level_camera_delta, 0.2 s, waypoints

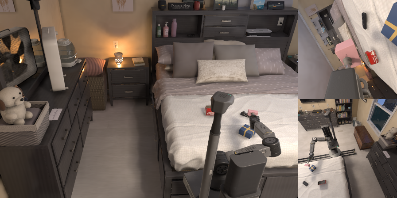R 860 1179 1727, 28 19 94, -21 97 -13, 0. Base. Camera 1406, 0 52 86, 100 -1 0

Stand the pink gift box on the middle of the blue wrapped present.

R499551504504516498500 B500500500
